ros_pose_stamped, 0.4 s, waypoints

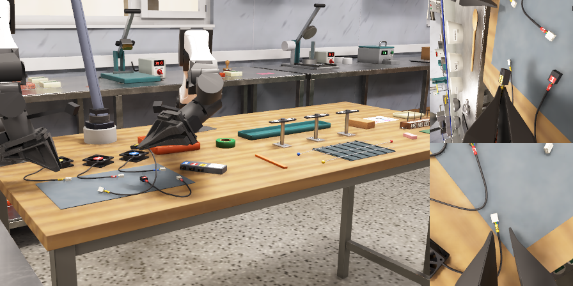R 310 -272 39, 18 26 -95, 84 -54 1, 22. L 447 -124 90, -5 -86 -50, 9 50 -86, 3. Camera 1400 -715 369, -74 63 -24, 64 76 1
right_pose: {position: {x: 0.3105, y: -0.2722, z: 0.0395}, orientation: {x: -0.866, y: -0.473, z: -0.143, w: 0.070}}
right_gripper: {position: 0.0220}
left_pose: {position: {x: 0.4473, y: -0.1240, z: 0.0901}, orientation: {x: -0.051, y: -0.865, z: 0.500, w: 0.001}}
left_gripper: {position: 0.0033}

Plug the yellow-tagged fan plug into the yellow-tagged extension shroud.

right_pose: {position: {x: 0.3032, y: -0.2697, z: 0.0183}, orientation: {x: -0.873, y: -0.473, z: -0.089, w: 0.083}}
right_gripper: {position: 0.0191}
left_pose: {position: {x: 0.4473, y: -0.1240, z: 0.0901}, orientation: {x: -0.051, y: -0.865, z: 0.500, w: 0.000}}
left_gripper: {position: 0.0000}
